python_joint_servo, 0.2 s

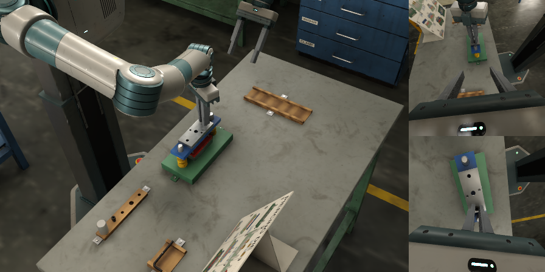R joints 86 7 -114 108 -102 68 -142, 454 51 127, 0 0 -100, -91 41 0, 11. L joints 81 75 -100 117 -63 52 -66, 465 282 239, -2 -64 -77, -100 4 0, 79. Torso joints 897. Base. Camera 1090 -808 1214, -40 54 -74, 84 55 -6
right.servo_j([1.504, 0.115, -1.991, 1.885, -1.778, 1.188, -2.470])
right.gripper.move(0.011)
left.servo_j([1.421, 1.308, -1.748, 2.042, -1.105, 0.908, -1.157])
left.gripper.move(0.079)
torso.move(0.897)
base.move(0.000, 0.000, 0.000)

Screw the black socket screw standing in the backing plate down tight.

right.servo_j([1.497, 0.118, -1.983, 1.884, -1.781, 1.197, -2.373])
right.gripper.move(0.000)
